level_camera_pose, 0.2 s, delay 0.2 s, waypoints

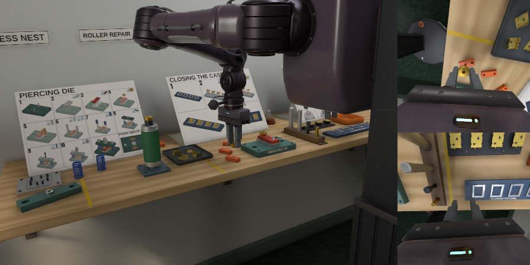R 510 308 1220, 0 100 0, 87 0 50, 30. L 102 332 1006, 0 100 0, -56 0 83, 27. Base. Camera 399, -1 28 96, 100 5 0
R627577555500600500587500550030 L525583501500600500444500583027 B500500500

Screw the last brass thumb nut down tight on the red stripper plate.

L557575518500600500403500524000
